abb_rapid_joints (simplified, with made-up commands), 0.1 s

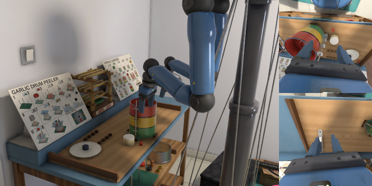R joints 30 -4 104 7 -92 -41, 405 -369 935, 17 4 -98, -20 98 0, 38. L joints -27 -16 127 4 -98 20, 334 69 1004, 16 -16 -98, 14 98 -13, 78. Torso joints 834. Base. Camera -168 1253 1480, 40 -87 -30, -91 -42 3
T_ROB_R: MoveAbsJ [29.5,-4.2,103.6,6.7,-92.0,-40.5], v10, fine, tool0;
T_ROB_R: g_MoveTo 38.1;
T_ROB_L: MoveAbsJ [-27.1,-15.9,126.6,3.9,-98.5,20.4], v10, fine, tool0;
T_ROB_L: g_MoveTo 78.2;
Set_torso [833.7];
Set_base [0.0,0.0,0.0];

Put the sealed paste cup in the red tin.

T_ROB_R: MoveAbsJ [29.5,-4.1,103.5,6.7,-91.9,-40.5], v10, fine, tool0;
T_ROB_L: MoveAbsJ [-20.4,-18.8,120.5,5.8,-88.3,0.8], v400, fine, tool0;
Set_base [-0.1,0.1,0.0];
